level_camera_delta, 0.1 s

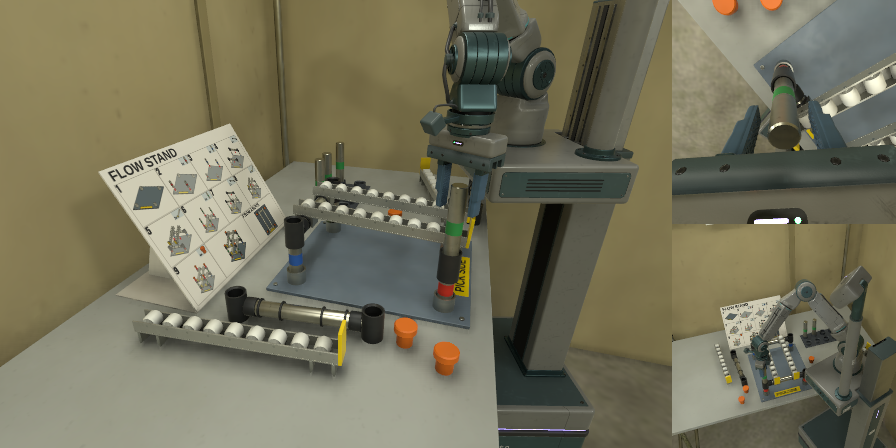R 203 258 618, -1 100 0, -67 0 74, 50. Base. Camera 1227, 0 43 90, 100 0 0

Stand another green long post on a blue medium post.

R500492501500500500500 B500500500
